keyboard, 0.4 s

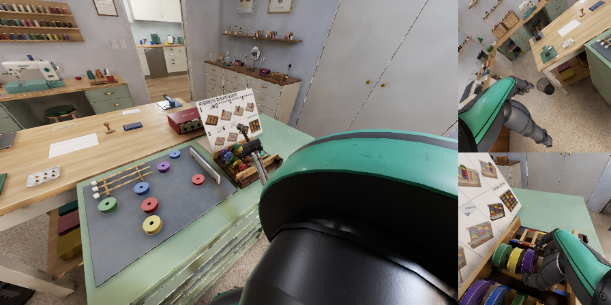R 115 498 614, -33 83 45, 81 0 59, 33, tips 15 14 124, 15 78 125, 6 45 63, -10 43 56, -22 41 51. L -564 108 -185, 0 100 0, 74 0 -67, 96, tips 15 12 123, 21 -106 124, 4 -106 125, -13 -107 122, -28 -104 102. Base. Head -48 37. Camera 563, 3 63 77, 100 -4 0

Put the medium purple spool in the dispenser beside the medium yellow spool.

R> d1 f5 s2 i3 j2 x15
